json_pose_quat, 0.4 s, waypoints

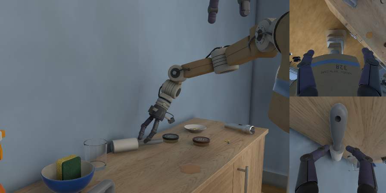R 351 -651 47, 53 18 -83, -24 97 6, 44, tips 0 -31 146, 0 30 146. L 279 -53 480, 0 0 -100, 0 -100 0, 126, tips 0 75 146, 0 -74 147. Camera 525 510 415, -15 -98 -16, -99 15 0
{"right": {"position": [0.351, -0.651, 0.047], "rotation": [0.287, -0.105, 0.950, 0.063], "gripper": 0.044, "thumb": [0.000, -0.031, 0.146], "index": [0.000, 0.030, 0.146]}, "left": {"position": [0.279, -0.053, 0.480], "rotation": [0.001, -1.000, 0.001, 0.001], "gripper": 0.126, "thumb": [0.000, 0.075, 0.146], "index": [0.000, -0.074, 0.147]}}

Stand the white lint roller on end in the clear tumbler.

{"right": {"position": [0.352, -0.651, 0.030], "rotation": [0.296, -0.103, 0.947, 0.068], "thumb": [0.000, -0.031, 0.147], "index": [0.000, 0.030, 0.147]}}
